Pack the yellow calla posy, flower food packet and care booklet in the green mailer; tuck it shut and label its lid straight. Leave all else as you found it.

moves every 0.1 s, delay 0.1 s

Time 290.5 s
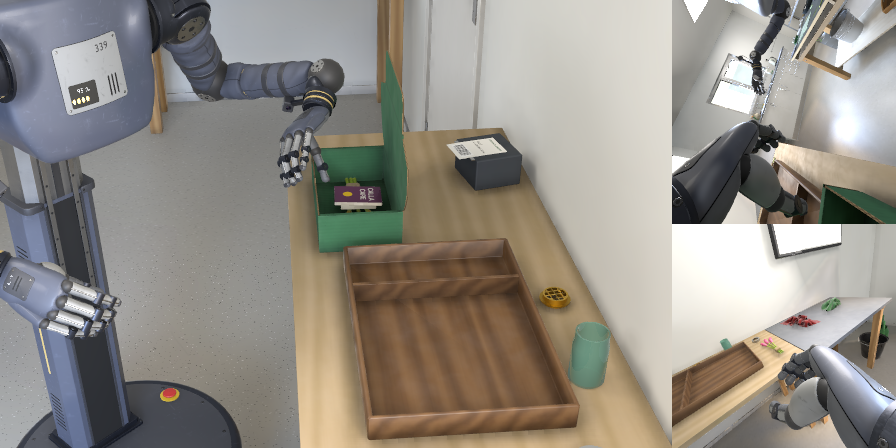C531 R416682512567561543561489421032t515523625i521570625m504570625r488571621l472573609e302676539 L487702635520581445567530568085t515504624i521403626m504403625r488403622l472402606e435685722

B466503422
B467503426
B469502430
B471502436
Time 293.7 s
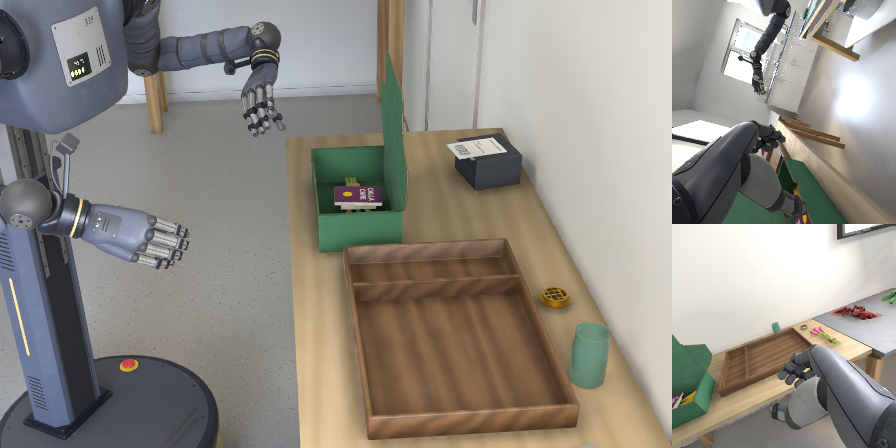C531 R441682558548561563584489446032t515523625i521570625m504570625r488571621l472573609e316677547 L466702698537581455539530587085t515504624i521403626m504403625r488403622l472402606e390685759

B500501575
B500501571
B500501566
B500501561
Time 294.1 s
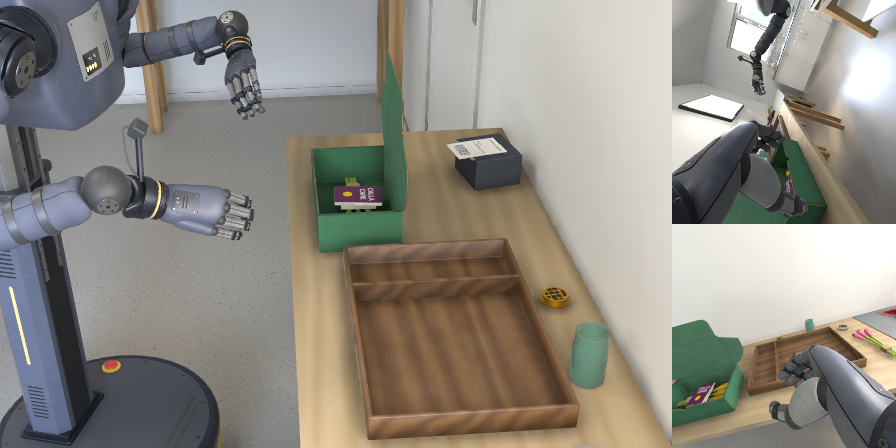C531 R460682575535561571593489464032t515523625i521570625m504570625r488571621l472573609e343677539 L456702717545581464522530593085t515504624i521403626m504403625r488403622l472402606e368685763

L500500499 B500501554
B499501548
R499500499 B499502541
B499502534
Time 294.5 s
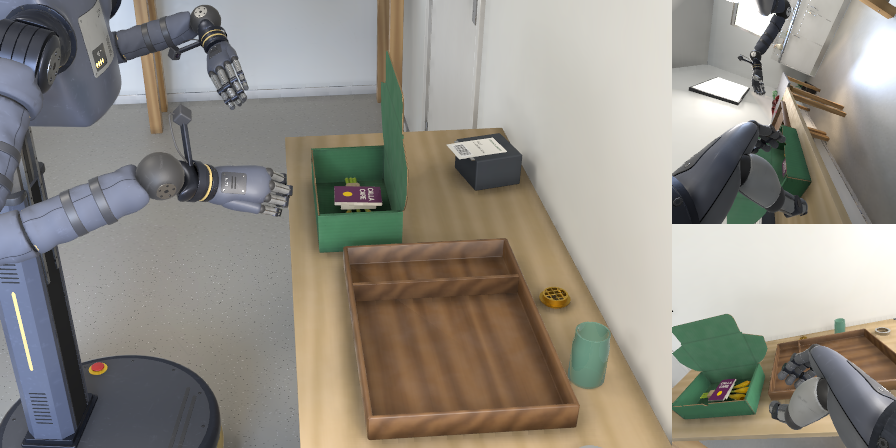C531 R474682594521561576598489481032t515523625i521570625m504570625r488571621l472573609e364677538 L445702733551581472505530595085t515504624i521403626m504403625r488403622l472402606e351685762

B500502526
B499502518
R500500499 L501500499 B499502509
hold
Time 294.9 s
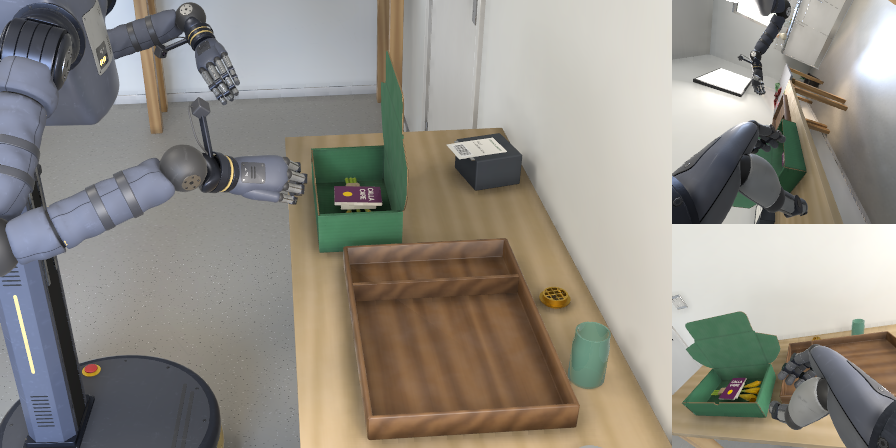C531 R478682602516561578599489488032t515523625i521570625m504570625r488571621l472573609e374677538 L440702739553581476498530595085t515504624i521403626m504403625r488403622l472402606e342685761

hold
hold
hold
R505500501 L507498501498498503500t500492500i500508500m500508500r500507500l500507503 B500500500
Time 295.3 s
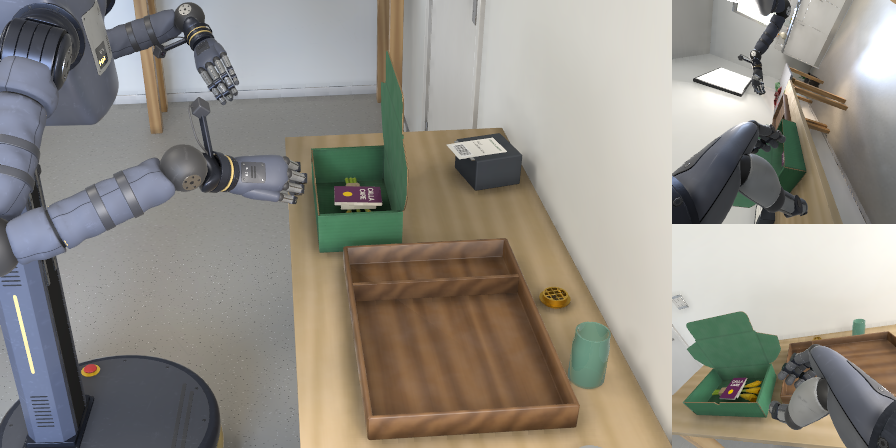C531 R478682601516561578599489488032t515523625i521570625m504570625r488571621l472573609e374677538 L439702738553581476498530596085t515504624i521403626m504403625r488403622l472402606e342685761

R510499501 L514495502496496507500t500488500i500512500m500512500r500511500l500510503
R519498502 L527491504494493512500t500489500i500511500m500512500r500511500l500511503
R526498504500499500500 L537488505491491515500t500490500i500511500m500512500r500511500l500511501
R531498505 L544486506488488518500t500490500i500511500m500512500r500511500l500512500
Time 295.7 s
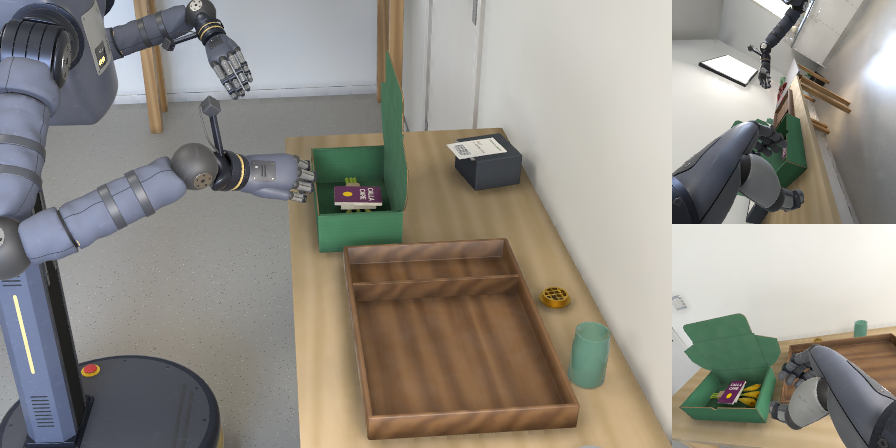C531 R483682602516561578599489488032t515523625i521570625m504570625r488571621l472573609e379677538 L447699740544586474486535593062t515492625i521415626m504416625r488414622l473414609e349685766

R532499506 L546485507486486519500t500490500i500512500m500512500r500512500l500511500
R532499506 L546485507486485518500t500491500i500505500m500505500r500505500l500504500
R531498506500499500500 L546485506485485517500t500496500i500502500r500505500l500503500
R531498506 L546485504485484516500t500497499i500504499m500502499
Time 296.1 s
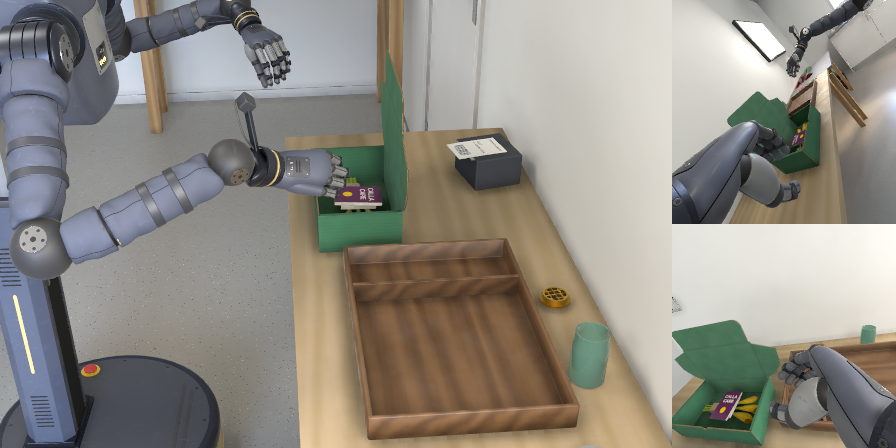C531 R497681605515561578599489490032t515523625i521570625m504570625r488571621l472573609e393679540 L466693742526589463458545579038t515480625i521427626m504428626r488426622l473425609e369682776

R532499505 L546486503485483516500t500498500i500503500m500502500
R533498505 L546488502485482516500t500497500m500501500
R532497504 L546490500485481515500t500493499i500503500m500502500
R531497504500499499500 L546491498486481515500t500499500i500501500m500501500
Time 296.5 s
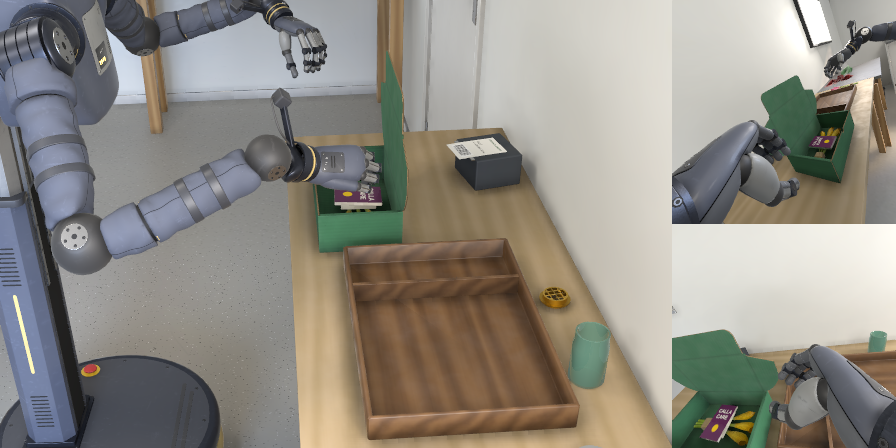C531 R509681607514561578599490491032t515523625i521570625m504570625r488571621l472573609e407681546 L483688743516585451433546558034t515478624i521429626m504429625r488429622l473427609e385680779

R531497503 L546493496487480514500
R532497504 L547494495487480514500i500499500
R532498505500500500500 L547496493487480514500t500501500
R530501508 L546497491487480513500
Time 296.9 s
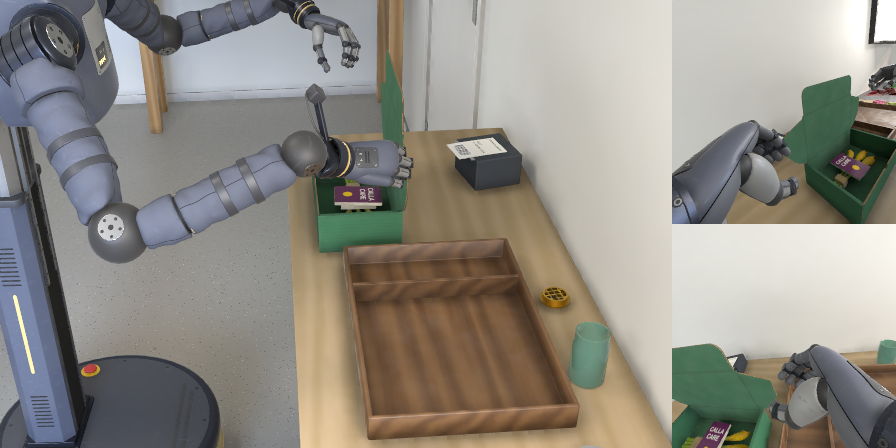C531 R525679609513561579599489492032t515523625i521570625m504570625r488571621l472573609e419680552 L505684741514576437410536523032t515477624i521430625m504430625r488429622l473427609e400679777

R526504512500500500500 L544498489487480513500
R519508516 L540501486486481512500
R513511518500500500500 L534503484487483511500
R507510516 L522505484490487508500
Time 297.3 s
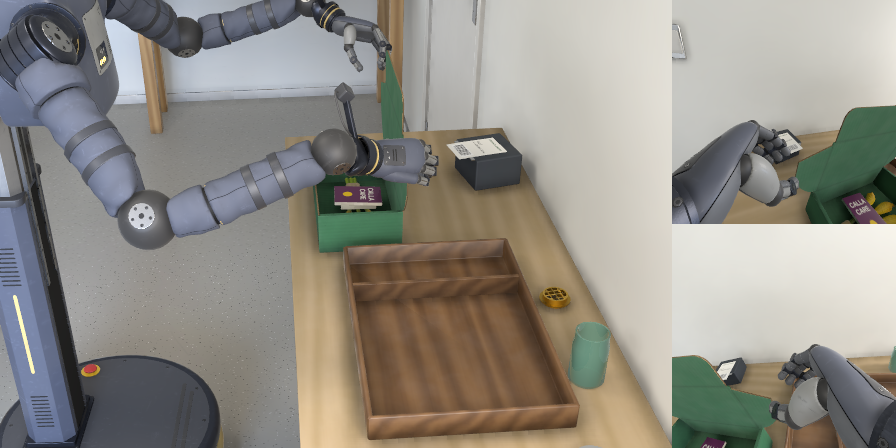C531 R535682614512560579599490493032t515523625i521570625m504570625r488571621l472573609e429679560 L523683736519566427402518492032t515477624i521430625m504430625r488429622l473427609e412678771

R503507510 L512505488493491505500
R500503505 L505503493
hold
hold
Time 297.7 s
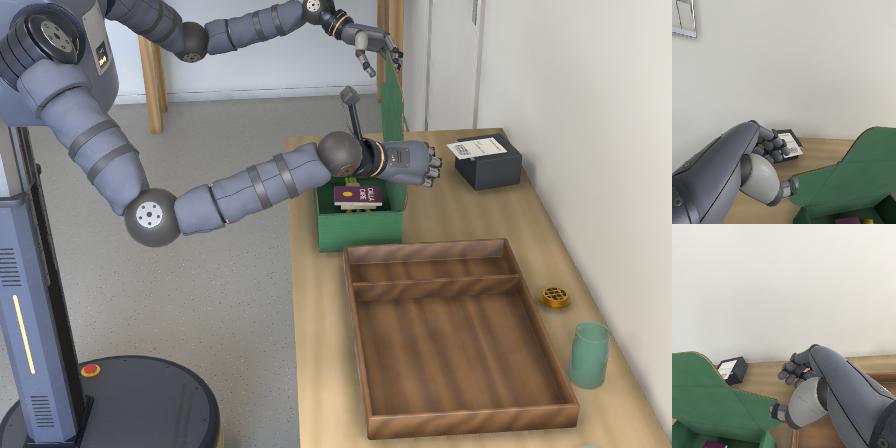C531 R536684618512561579599490493032t515523625i521570625m504570625r488571621l472573609e431680564 L528684732522561424403511480032t515477624i521430625m504430625r488429622l473427609e417680767

hold
R500502502t500505500i500497500m500496500r500496500l500496500 L500502498t500496500i500504500m500504500r500505500l500504500
R499504504i500496500m500495500l500495500 L500504495t500495500i500505500m500505500r500506500l500505500
R499507508t500505500i500496500m500495500r500495500l500495500 L500507491i500505500m500505500r500506500l500505500
R499509512t500505500i500496500m500495500r500495500l500495500 L500509488t500496500i500505500m500505500r500506500l500505500
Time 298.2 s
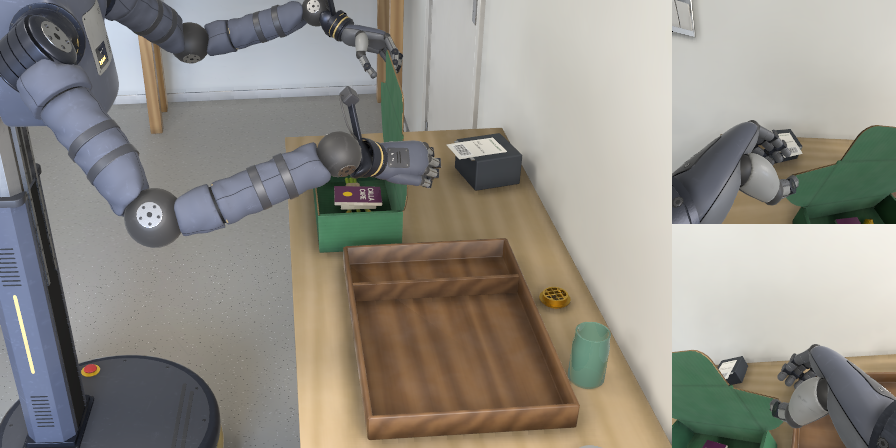C531 R536685619512561579599489493026t515527625i521568625m504567625r488568621l472569609e431680564 L528685731523561424403511480026t515474624i521433625m504433625r488433622l472430609e416680766

R499511514t500505500i500496500m500495500r500495500l500494500 L501511486t500496500i500505500m500505500r500506500l500505500
R499511515t500504500i500496500m500495500r500495500l500494500 L501512486t500496500i500505500m500505500r500506499l500505500
R499511515t500505500i500495500m500495500r500495500l501494500 L501512485t500496500i500505500m500505500r500506499l500505500
R499511514t500505500i500495500m500495500r500495500l501494500 L501511485t500496500i500506500m500505500r500506500l500505500
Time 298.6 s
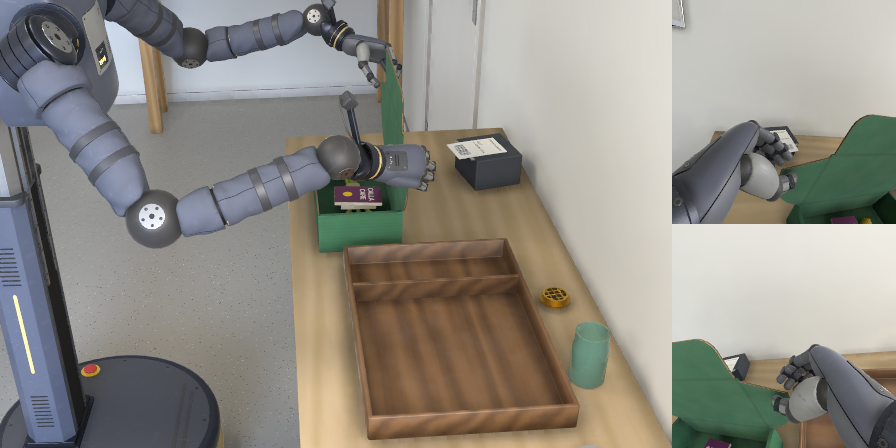C531 R536690625512560579599489493015t515532625i521563625m504561625r488562621l472562609e431683567 L529690725523561424403511480015t515469624i521439626m504439625r488440622l472436609e417683764

R499509511t500505500i500495500m500495500r500495500l500494500 L501508488t500496500i500506500m500505500l500506500
R499506508t500505500i500495500m500495500r500495500l500494500 L500506492t500496500i500506500m500505500r500505500l500506500
R499503504t500505500i500495500m500495500r500495500 Lt500496500i500505500m500505500r500504500l500506500
Rt500500499i500495500m500496500r500495500l500499500 L500501499t500496500m500504500
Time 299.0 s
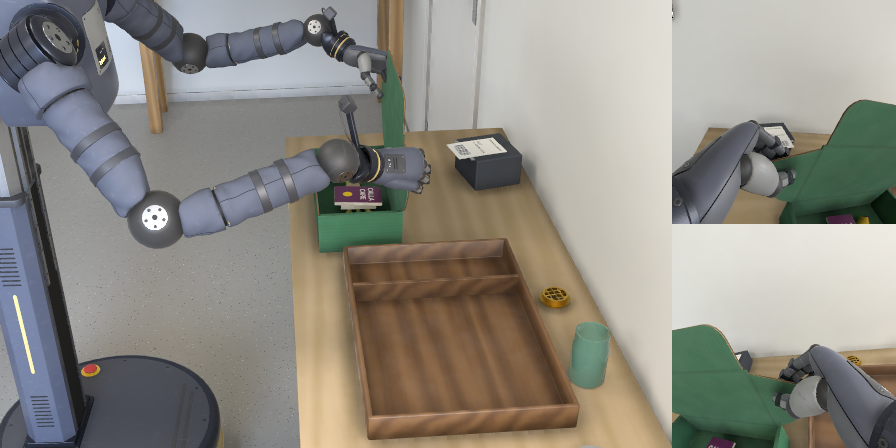C531 R535693630512560579599489493003t515538625i521557625m504555626r488556622l472555610e430684570 L529693720523561424403511480004t515464624i521446626m504445626r488446622l472443609e417685761

R500501501t500502499i500496500m500499499r500496500l500499499 Lt500498499i499503499m500501499r500501500l500506500
R500501501t500509498i500498499m500498499r500499500 Lt500493498i499505498m500501499r500502499
R499501501500502501500t501515496i500497498m500498499r500499499 L498501500499497501500t501487495i499507497m500502498
R496501501500506501500t502518494i500495497m500496498r500498499 L496501499499493502500t501485495i499507497m500503498r500502499l501502499
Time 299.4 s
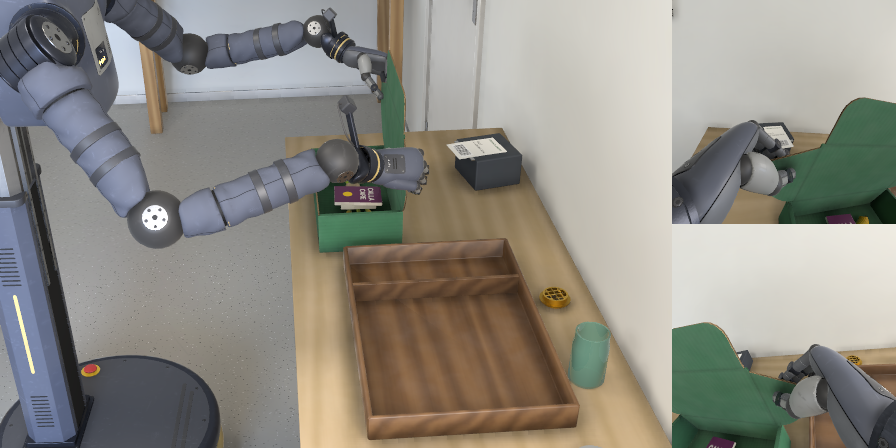C531 R535694630512560579599489493001t515537625i521553626m504553625r487552622l472553609e430685570 L529694720523561424403511480001t515464625i521448626m504448625r488448622l472449610e417685761

R492501501500513502500t501516494i500493497 L493501498500487503500i499509497m500504499
R490501502500519504500l501499500 L490500497499481504500
R488501504501523505500t501514495 L488500494498477504500
R487501505502526505500i499493497r501496498 L488501493498475504500m501503498r501502499
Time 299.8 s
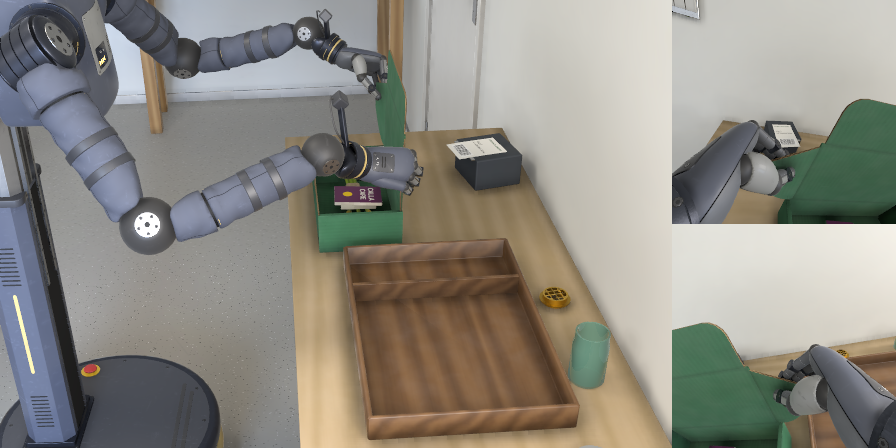C531 R533694630521561576598492480000t515541625i521554625m504553626r487553622l472554609e426689571 L527694719531561427406508467000t515462624i520449626m504448625r487449622l471450609e412688760

R488501507502527505500 L489501491497474504500
R489501508503527505500e488519540 L490501490496473504500
R489501509504527504500e493511532 L491500488496473504500
R490501510504527504500e499505525 L492501487496473504500e502513457
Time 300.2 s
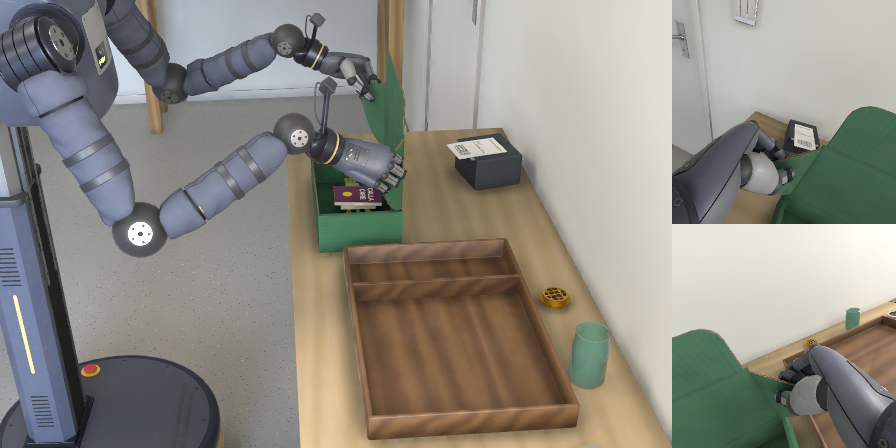C531 R528694632546562564581500442000t515540625i521553625m504553625r487553622l472553609e419698586 L523694717554561443427501431000t515462624i520449626m504448625r488448622l471450609e407699745

R491501511504527504500e505501523 L493501486495474503500e506506469
R493501513505526503500e510498522 L495500486495475502500e510501478
R494501513505524502500e513495519 L496500486495476501500e514498483
R494501512505522500500e511496522 L496501486495477500500e515497486
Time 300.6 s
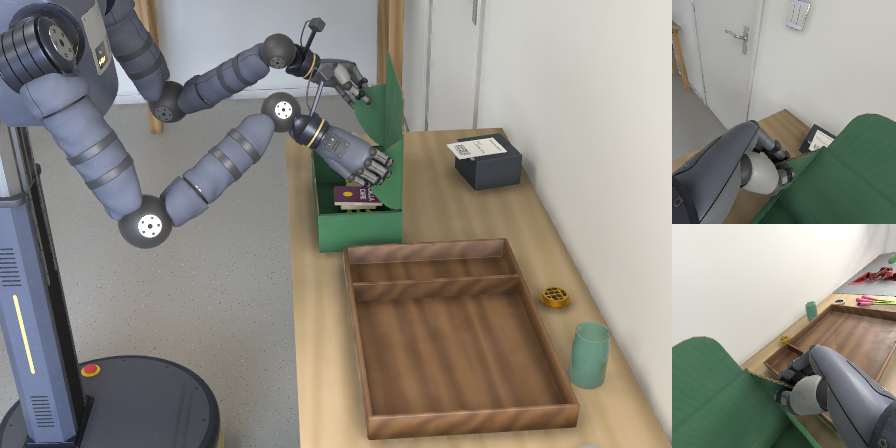C531 R525694635565561546554507416000t515540625i521553625m504553625r487553622l473553609e420699595 L520694713570561463458493409000t515462624i520449626m504448625r488448622l471451609e408702731

R493502510505520498500e503500524 L495502487495481498500e508499483
R491504509505516496500 L493503489495485495500e499503480
R488507507505510493500 L489506491496490492500e487507486
R485510504505506490500i499495498r501497499 L485509493496495490500
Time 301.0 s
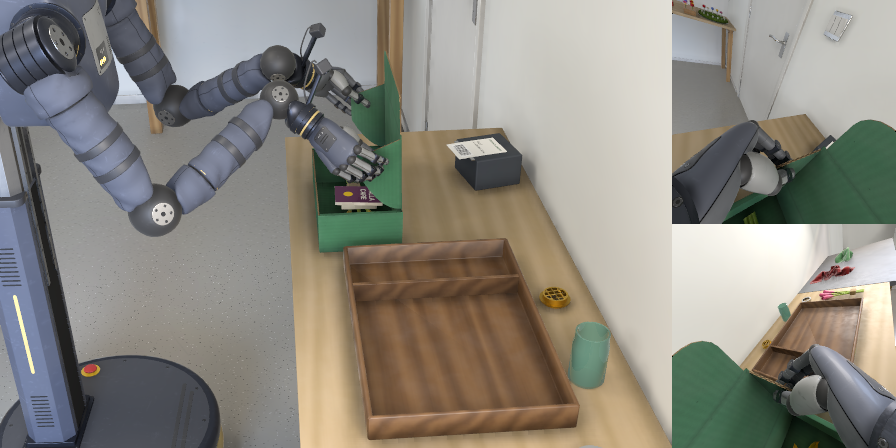C531 R523694639577556530528512405000t515540625i521553625m504553625r487553622l473553609e421699604 L518694710580556481485487402000t515463624i520449626m504448625r488448622l472451609e411702724

R483513502505501488500 L483512495497499487500
R483516500504497486500 L483515497498503486500
R483518499503495486500 L483517498499505486500i500507497r500501499
R484520498502495487500 L484519498500506486500
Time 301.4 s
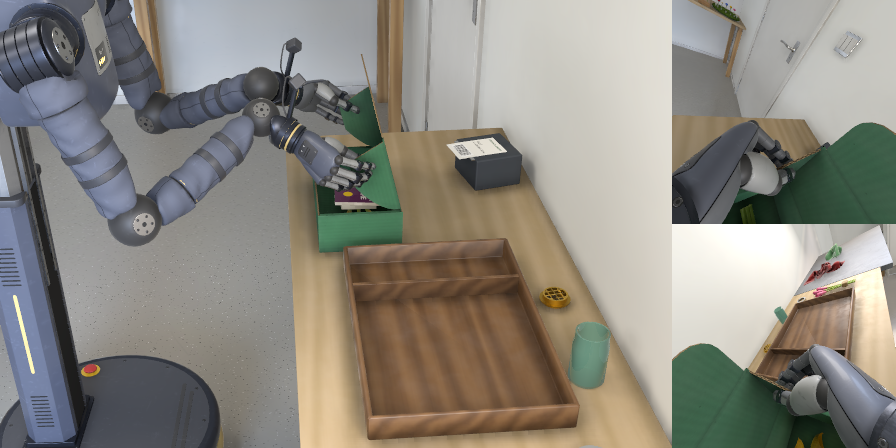C531 R516698639587540530527513405000t515540625i521553625m504554626r488553622l473553609e411704601 L512698708590540482486486402000t515463624i520449626m504448625r488448622l472451609e399706725

R486521499502494487500 L486520498501506487500e470501519
R488520499501494488500 L488519499502506488500
R491517499500495491500 L492516499502505491500
R495513500500496494500 L495512498501504494500
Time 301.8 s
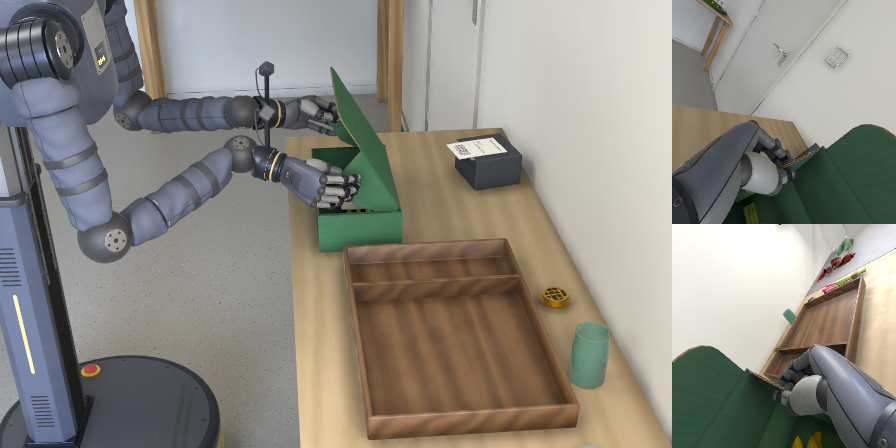C531 R510704638591521537536508407000t515540625i521554625m504555626r488554622l473553609e400706592 L505704709595521476477492403000t515463624i521449626m504447625r488447622l472451609e386707733

R498508501 L498507498
R499506502500498500500m501493497r500495497 L500505499500502500500
hold
hold
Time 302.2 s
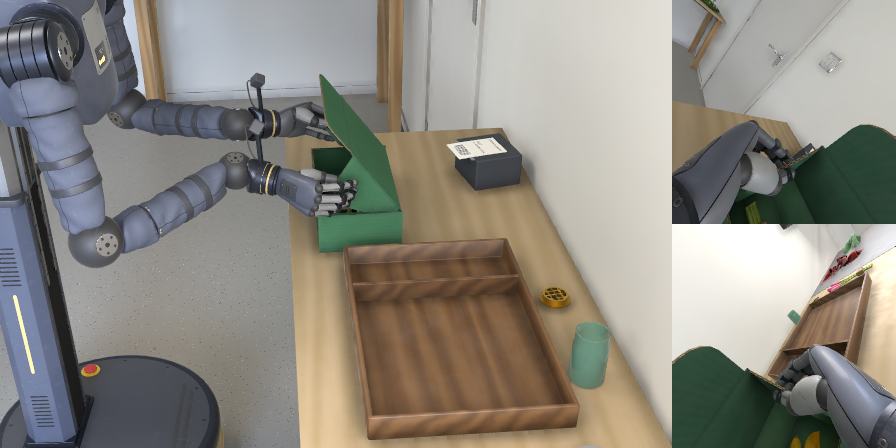C531 R509706638591516539539505408000t515540625i521554625m504555626r488554622l473553609e398706590 L504706708595516473474494404000t515462624i521449626m504447625r488447621l472451609e383707734

R501503501 Lt502489496i499505498r500501500
L502503498t501496499i500502499m500501499
Lt500501500i500499500m500499500r500499500l500499500
L501502499t500502500i500498500m500498500r500498500l500498500
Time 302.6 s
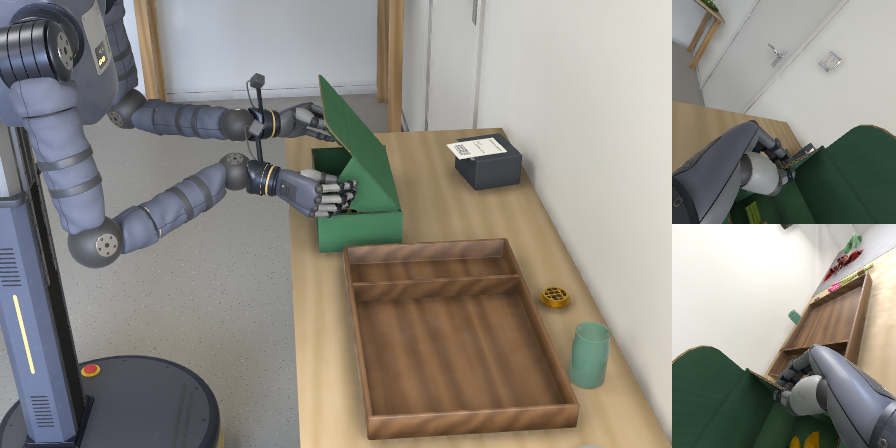C531 R509706638591516539539505408000t515540625i521554625m505555626r487554622l473553609e398706589 L504706708595516473473494404000t515463624i521448626m504447625r488447622l472451609e383707734

L499501499t500503500i500497500m500497500r500496500l500496500
L497501500t500504500i500496500m500496500r500495500l499495500
L492499503t500511500i500485499m500487500r500489500l499481501
L485497506t500511500i500484500m500488500r500486500
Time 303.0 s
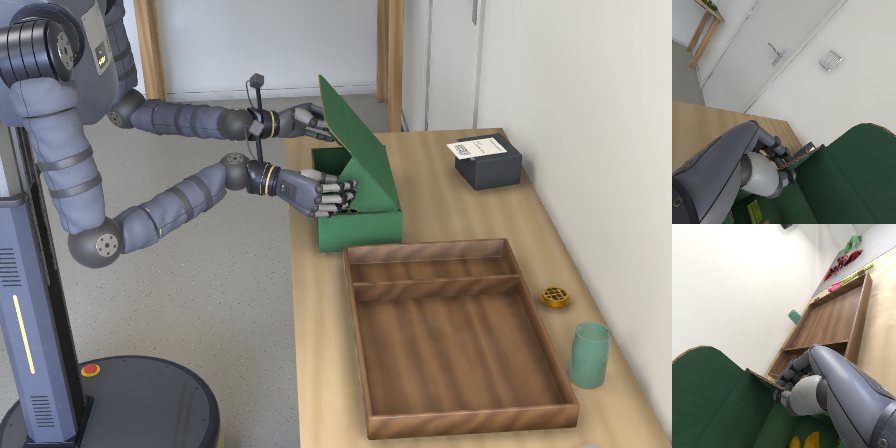C531 R509706638591516539539505408000t515540625i521554625m505555626r487554622l473553609e398707589 L503707708595516472473494404007t515466624i521444626m504444625r488444622l472448609e382707735

L476495508503500500500i500488500m500489500
L470493509507501500500i500496500m500495500r500494500l501493499e475494518
L470489504516503500500t500501500e478492523
Rt500515495i500495499r501496498 L474484497526505500500e484491522
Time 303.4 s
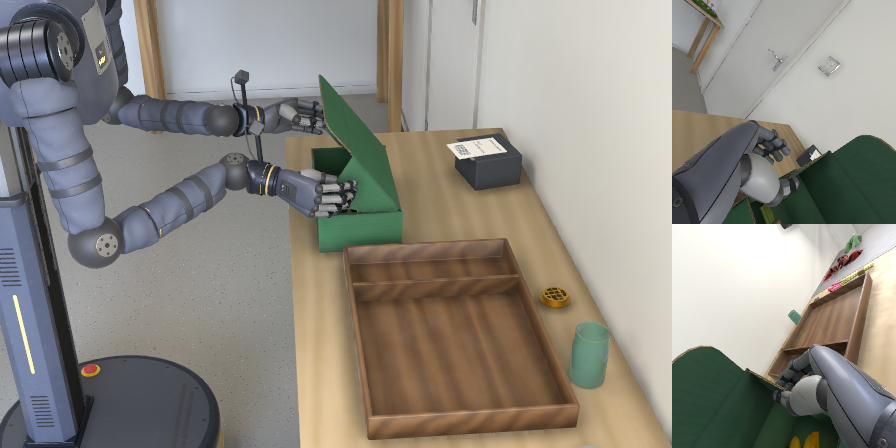C531 R509706638591516539539505408000t516540625i521554625m505555626r487554622l473553609e398707589 L494705711594518472472498404032t515477624i521429626m504430625r487430622l471430610e373706740

L480477486533506500500e493493516
L485471476537506500500e503496511
L489467467539507500500e510499506
L491465463540507500500e515501501
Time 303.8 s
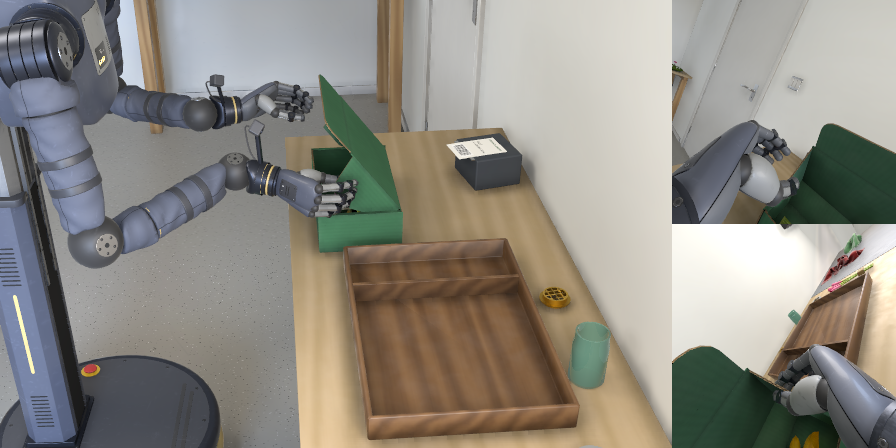C531 R509706638591516539539505408000t515540625i521554625m505555626r487554621l473553609e398707589 L485697708592529475465534413032t515477624i521430625m504430625r487429622l472427609e370703747

L493465460540507500500e519502497
L496465459540507500500e525503494
L503468458539507500500e533504491
L511472458538507500500e541503487
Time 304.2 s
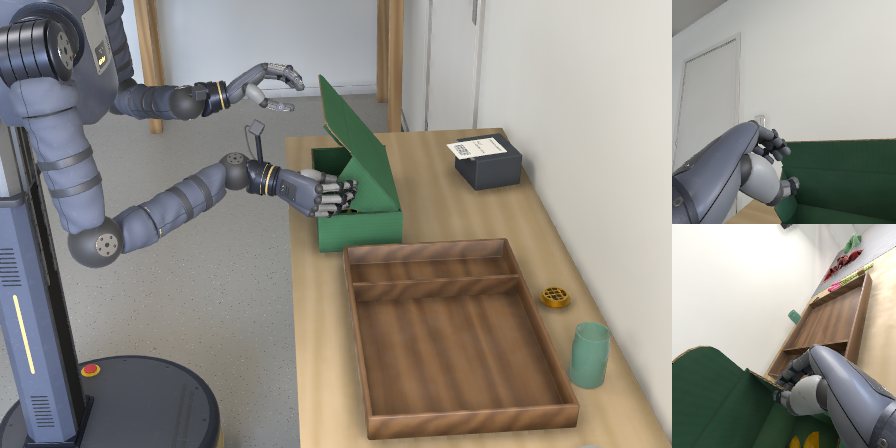C531 R509706638591516539539505408000t515540625i521554625m505555626r487554621l473553609e398706589 L480681690590542488458579456032t515477624i521430625m504430625r487429622l472427609e378704746

L520478460536507500500e547500485
L527485464532506500500e549496486
L528496474523505501500
L525506485514503501500
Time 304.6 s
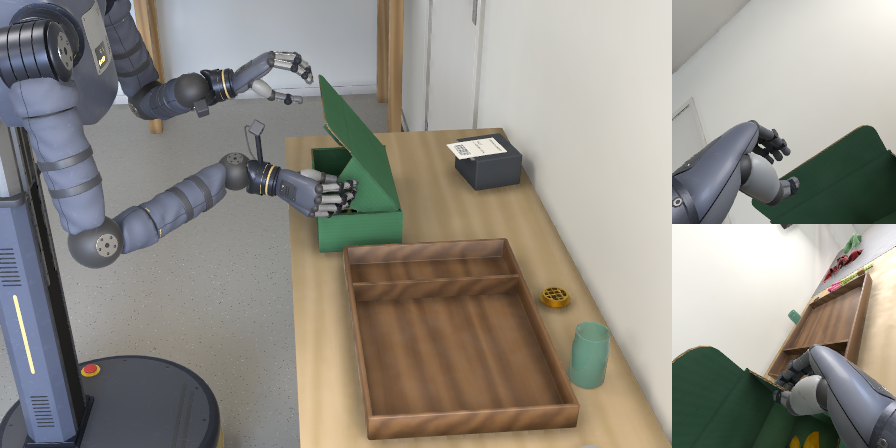C531 R509706638591516539539505408000t515540625i521554625m505555626r487554621l473553609e398707589 L487671673590544503456590505032t515477624i521430625m504430625r487429622l472427609e397704739

L520513494506502500500
L515515499
L510512501500500500500
L506507501
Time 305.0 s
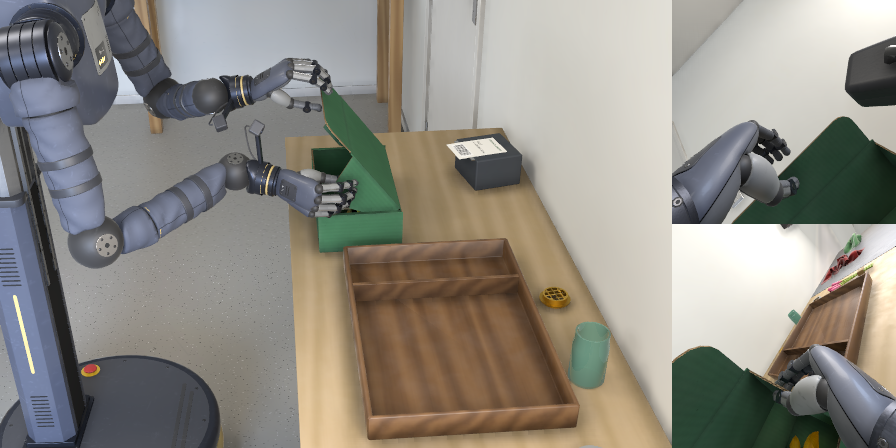C531 R509706638591516539539505408000t515540625i521554625m505555626r487554621l473553609e398707589 L496675669590544506456588518032t515477624i521430625m504430625r487429622l472427609e404702738

L503503500
Rm500492496
hold
hold
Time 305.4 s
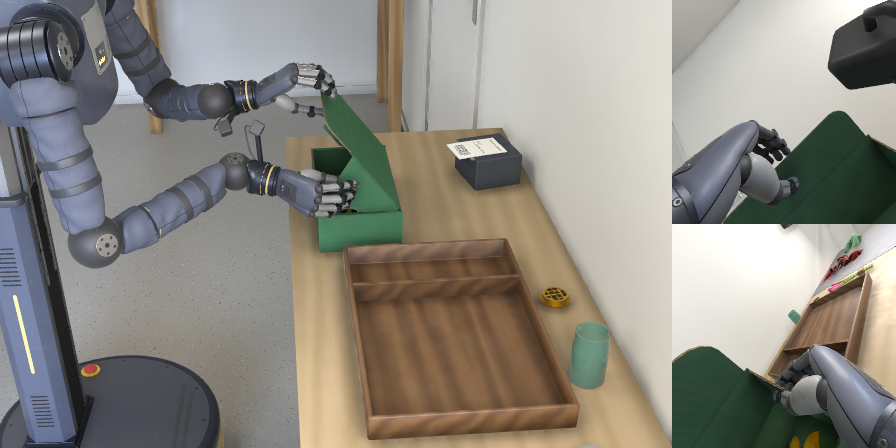C531 R509706638591516539539505408000t515540625i521554625m505555626r487554621l473553609e398706589 L497677669590544506456588518032t515477624i521430625m504430625r487429622l472427609e404702737

R501503502t500508497i500498499m500496498r500498499 L500501501t500494500i500505500m500505500r500505500l501506500
R502503502t500501500i500499500m501500500r500500501
R501503502t500498500i500502500m500502500r500502500l500502500 L499501500t500495500i500505500m500505500r500505500l500505500
R500502501t500497500i500503500m500503500r500503500l500503500 L499501500500500499500t500495500i500505500m500505500r500505500l500504500
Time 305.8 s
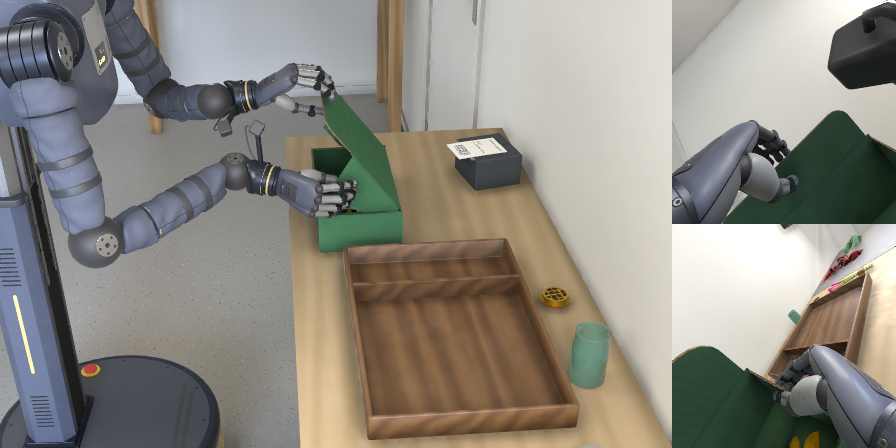C531 R509706638591516539539505408001t516539625i521554626m505555626r487554622l473553609e398706590 L497677669590544506456588518025t515473624i521433625m504433625r487433622l473432609e404702738

R499501500t500497500i500504500m500504500r500504500l500505500e501499495 Li500505500m500505500r500505500l500504500
R496500498t500493500i500507500m500507500r500507500l500508500 Lt500496500i500501500m500505500r500505500l500505500
R489498494t500486500i500514500m500512500r500514500l499515501 Lt500496500m500505500r500505500l500504500
R481497490t500479499i500520499m500516499r500518500l500523500 Lt500495500m500505500r500505500l500504500
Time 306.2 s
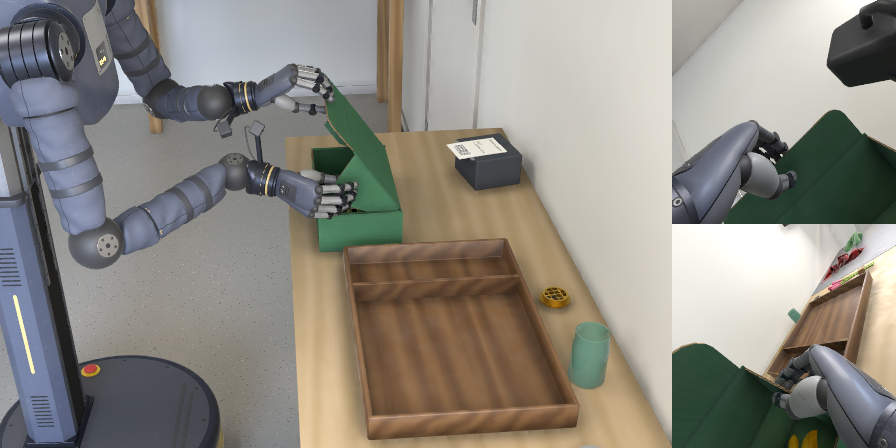C531 R508707638590516540540505408010t516535625i521559626m505560626r487559622l473558609e398706588 L497677669590543506457588518015t515468624i522437626m504439626r487439622l472437609e403703738

R473494484498499502500t500475499i500525500m500519500r500521500l498525500 Lt499495500m500501500r500505500l500504500
R470492478493498504500t499474499i500526500m500522500r500524500l499525497e478494470 Lt499495500r500506500l500505500
R477490473484495509500t499481500m499519500l501517496e490488460 Lt500495500r500501500l500505500
R489490472474492515500m499514500r500513499e506483457 Lt500495500r500500499l500505500
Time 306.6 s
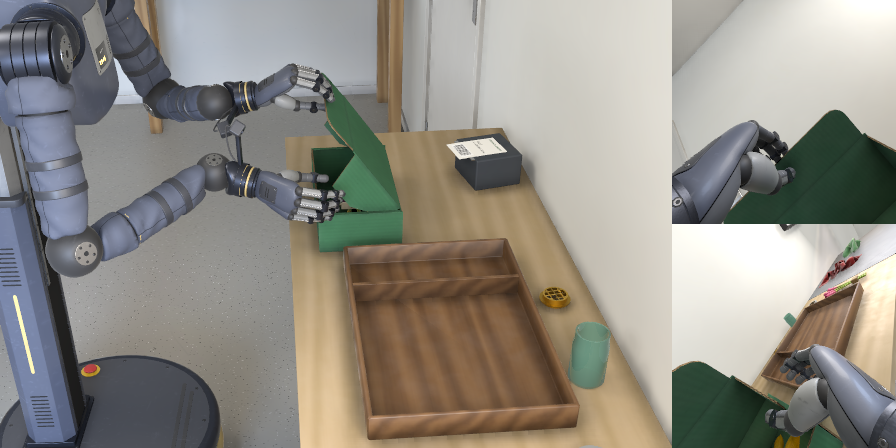C531 R499705633589519541541504409055t515511625i521583626m505579626r487580622l471584610e389705580 L497677670590543506457588518009t515463625i522436626m504441626r487444622l472442609e403703738

R505491476466487518500l501504498e525478458 Lt500497499i499503499m500503499r500502499l501500500
R518493484461483518500e539473462 Lt501489496i499509498m500506498
R524495492460478516500m500501499e546469467 Lt502481491i499513496m500508497r501504499
R525496497460475515500e547465472 Lt503479490i500512496m500508497r501504498
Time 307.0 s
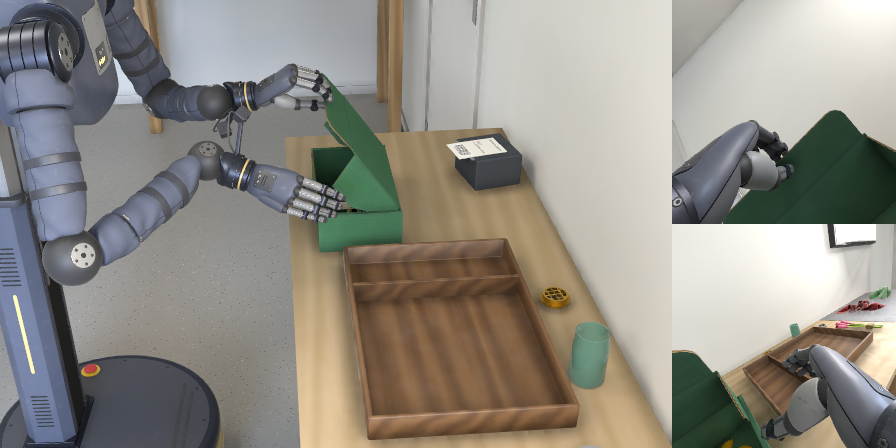C531 R497702621572559536559475423085t514496625i521596625m504596626r487597621l472598606e398696562 L497677669590543506457588518001t515457624i521439625m504443625r487445622l473445609e403703738

R525497501461472512500e545463477 Lr501504498l500501500
R526497505463469510500l500499501 Lt502481491
R526497508464467508500 Lt502479490i499513496m501508497
R526497511466465505500l500499500 Lt502478489i499513495m501508496
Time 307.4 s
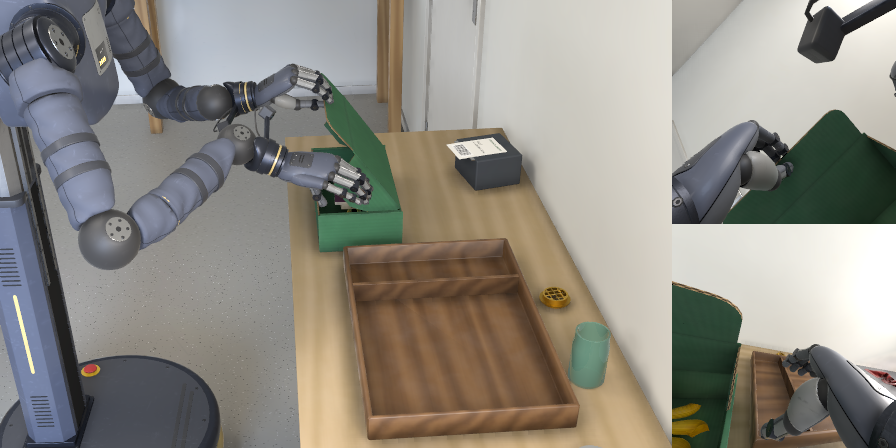C531 R507702621548586518587458474085t514496625i521596625m504597625r487597621l472598606e417681552 L497677669590543506457588518000t516455623i522440625m504444625r488445622l473445609e403703738

R526497514468463502500
R527497516469461500500l500501500 Lt502477489i499513495
R529496519471460498500
R529496523474460496500e536459511
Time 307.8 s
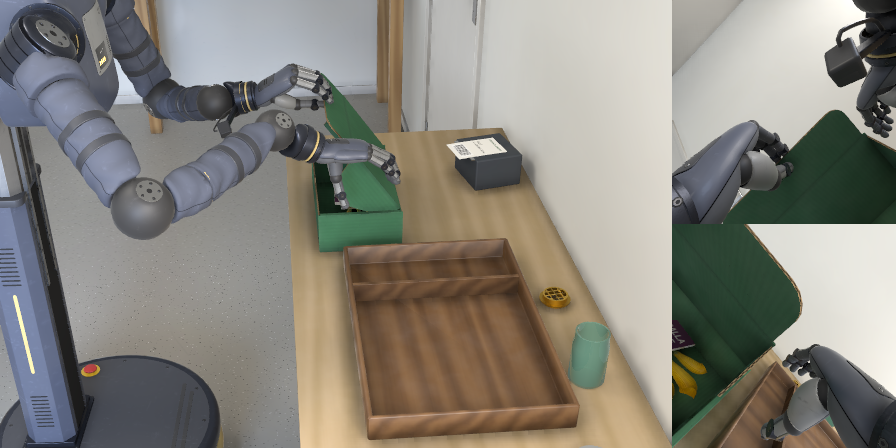C531 R519701625540592496584465541085t514496625i521596625m504597625r487597621l472597606e432666551 L497677669590543506457588518000t516455623i521441625m504444625r488446622l473445609e403703738

R529497526479461494500
R528497526482463494500
R525499525486469494500
R522500523491475495500
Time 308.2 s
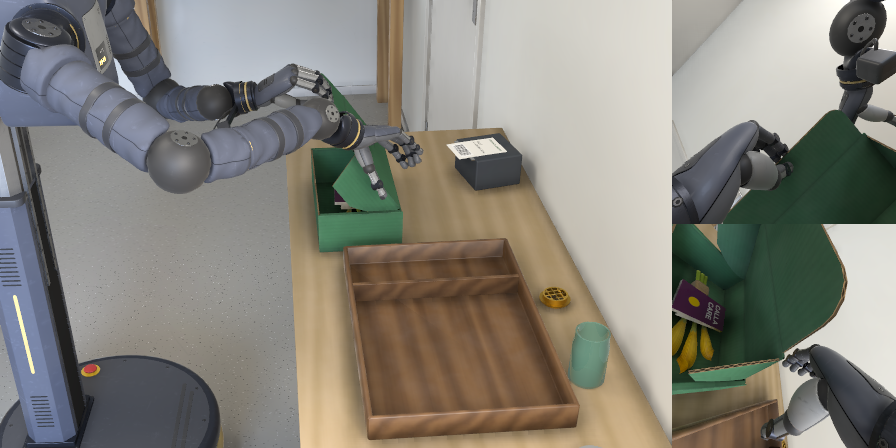C531 R531700634550586491544484588085t514496625i521596625m504597625r487597621l472598606e446649557 L497677669590543506457588518000t516455623i521441625m504444625r488446622l473445609e403703738

R520502521493478496500
R520504521493479497500
R519511524494479501500e514519542
R516520526495479504500e512530553
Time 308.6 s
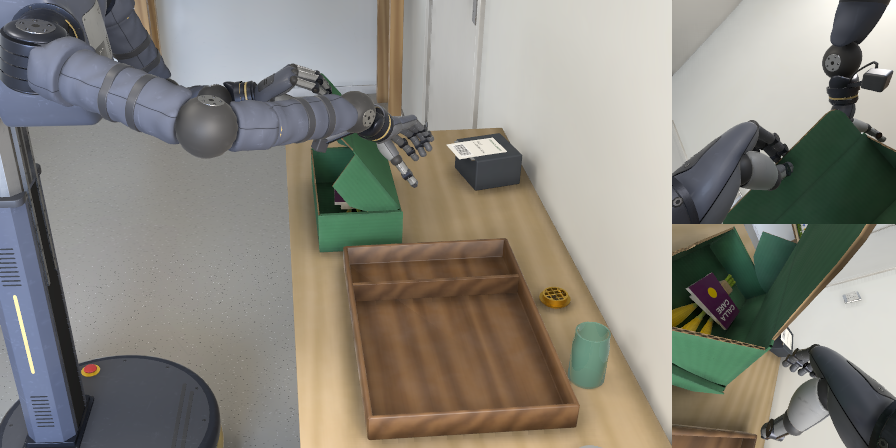C531 R541700644558582498512494599085t514496625i521596625m504597625r487597621l472598606e455643569 L497677669590543506456588518000t516455623i521441625m504444625r488446622l473445609e403703738

R508531522497484509500e509524556
R499539515497490512500
R493537506497495510500
R489532501498499507500
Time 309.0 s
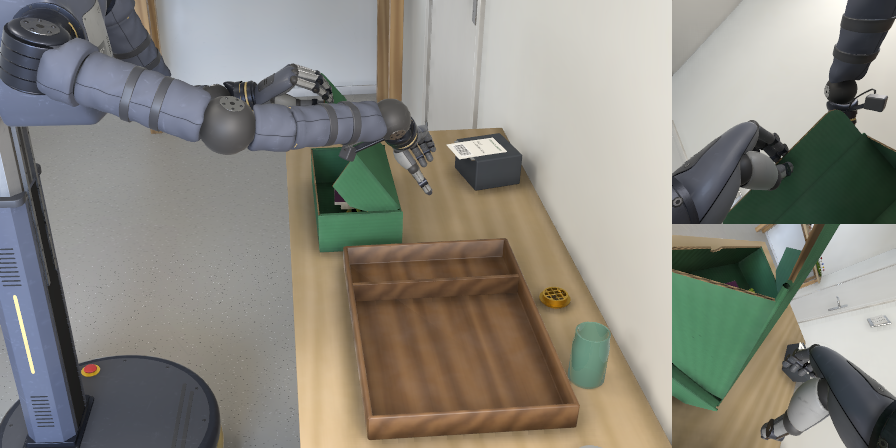C531 R545712653546588506488499599085t514496625i521596625m504597625r487597621l472598606e459653592 L497677669590543506456588518000t516455623i521441625m504444625r488446622l473445609e403703738

R489523497
R490515498
R493509498500500500500 Lt501478490i499514495m500509496
R495504499
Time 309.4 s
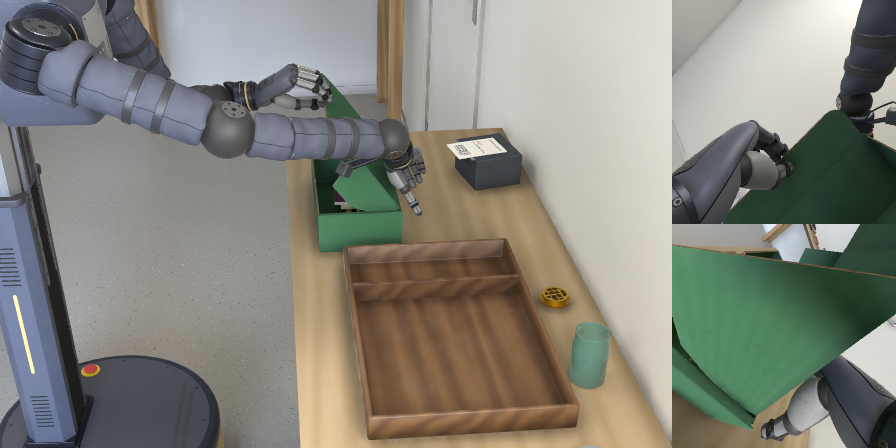C531 R540722653540591505487500599085t514497625i521596625m504597625r487597621l472598606e458657595 L497677669590543506456588518000t516455623i521441625m504444625r488446622l473445609e403703738

hold
hold
hold
L500501500500500497500
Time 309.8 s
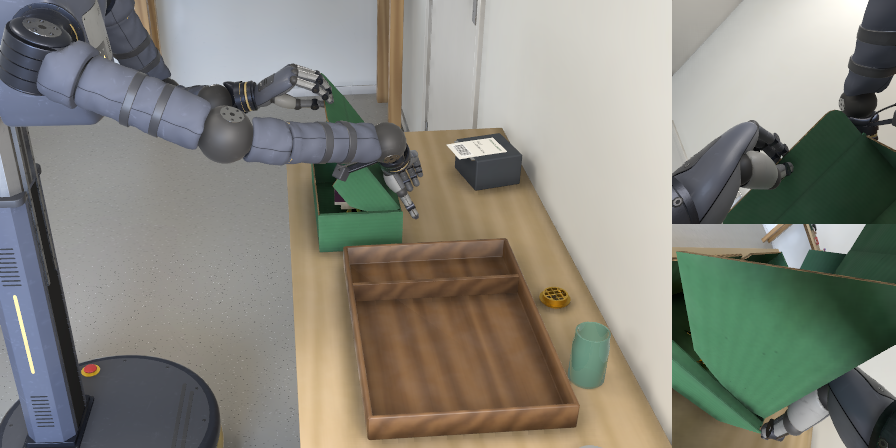C531 R539724653540591505487500599085t514497625i521596625m504597625r487597621l472598606e457658594 L497677669590543506457588518000t516455623i521441625m504444625r488445622l473445609e403703738

Ri501501500 L500502500500500493500
L500504501501499487500
L500506501502499482500e499499505
L499509501502499480500e504497507
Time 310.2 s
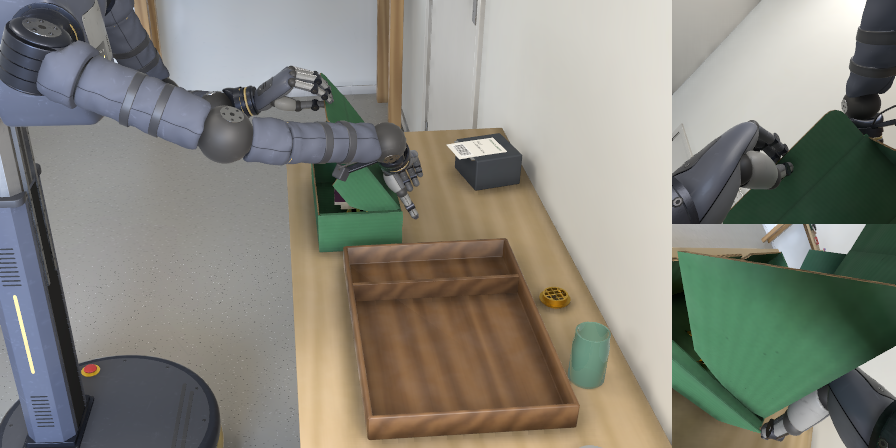C531 R538724653540591505487500599085t514497625i521597625m504597625r487597621l472598606e457658594 L497677670594534507466592518000t516455623i521440625m504444626r488445622l473445609e402703738

L500511501501500481500
L500513501501500485500
L499515500501500490500t501480490i499516494m501510495r501506497
L499518500500500495500
